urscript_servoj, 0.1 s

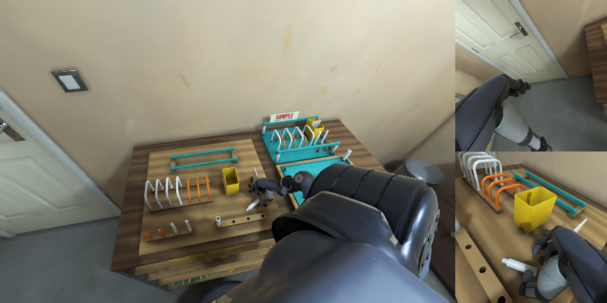R joints -29 16 33 99 71 -62 -32, 302 -379 40, 1 45 -89, 100 -2 0, 17, tips 17 25 106, 17 69 108, 6 43 74, -10 41 66, -22 39 60. L joints 23 61 9 141 67 -107 41, 392 317 430, 0 0 -100, -100 0 0, 96, tips 15 12 123, 21 -106 124, 4 -106 125, -13 -107 122, -28 -104 102. Torso joints 850. Base. Head -41 49. Camera 109 -52 759, 50 -44 -75, -66 -75 0
servoj([-0.5103, 0.2806, 0.5714, 1.7334, 1.2337, -1.0824, -0.5529]) # right
rq_move(211) # right
set_thumb([0.017, 0.025, 0.106]) # right
set_index([0.017, 0.069, 0.108]) # right
set_middle([0.006, 0.043, 0.074]) # right
set_ring([-0.010, 0.041, 0.066]) # right
set_little([-0.022, 0.039, 0.060]) # right
servoj([0.4091, 1.0704, 0.1531, 2.4550, 1.1681, -1.8715, 0.7236]) # left
rq_move(0) # left
set_thumb([0.015, 0.012, 0.123]) # left
set_index([0.021, -0.106, 0.124]) # left
set_middle([0.004, -0.106, 0.125]) # left
set_ring([-0.013, -0.107, 0.122]) # left
set_little([-0.028, -0.104, 0.102]) # left
set_torso([0.850])
set_base([0.000, 0.000, 0.0000])
set_head([-0.7216, 0.8505])

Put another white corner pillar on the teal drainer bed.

servoj([-0.5032, 0.2842, 0.5669, 1.7065, 1.2437, -1.0799, -0.5794]) # right
set_middle([0.006, 0.043, 0.075]) # right
set_little([-0.021, 0.039, 0.060]) # right
servoj([0.4106, 1.0706, 0.1514, 2.4549, 1.1681, -1.8717, 0.7242]) # left
set_base([0.000, 0.000, -0.0001])
